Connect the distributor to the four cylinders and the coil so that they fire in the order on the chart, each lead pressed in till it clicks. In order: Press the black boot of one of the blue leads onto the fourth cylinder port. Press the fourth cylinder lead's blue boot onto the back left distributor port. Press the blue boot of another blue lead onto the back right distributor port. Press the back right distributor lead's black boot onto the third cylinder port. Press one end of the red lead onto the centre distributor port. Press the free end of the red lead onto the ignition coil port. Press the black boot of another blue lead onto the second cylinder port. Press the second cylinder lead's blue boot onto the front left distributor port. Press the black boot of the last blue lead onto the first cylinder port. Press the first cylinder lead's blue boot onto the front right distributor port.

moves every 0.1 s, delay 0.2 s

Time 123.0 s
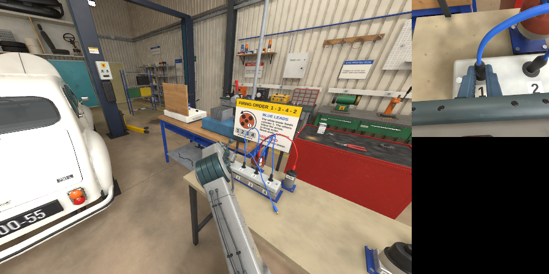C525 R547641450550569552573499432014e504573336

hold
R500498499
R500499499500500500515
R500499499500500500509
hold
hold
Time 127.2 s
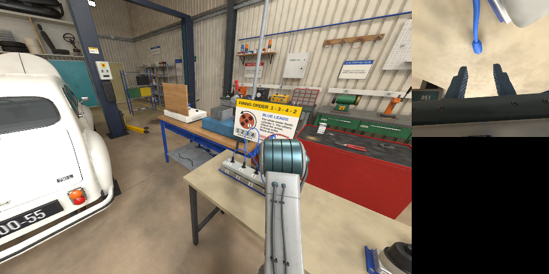C525 R591653365516592464596493526040e545551322

R499508503500498503486
R499513505501498504500
R498515507501498505481
R498515507
R498514506500499502500
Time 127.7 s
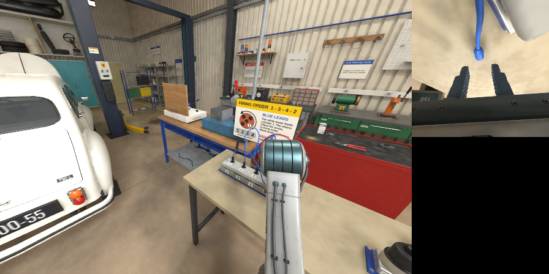C525 R591657366513593465596498529022e547552323

R498510504
R499506502
R500503501
R500501501500500500479
hold
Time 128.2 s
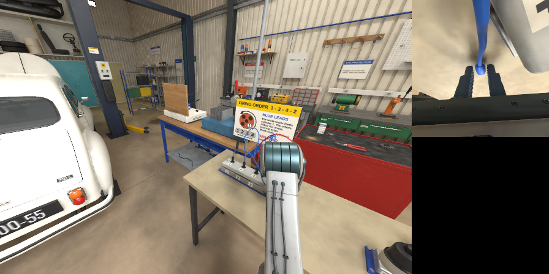C525 R590662369511593465595500530021e548555327

R500500500
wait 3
R500491498
R500481497501501500500
R496471501505505498500
R489466508509509497500
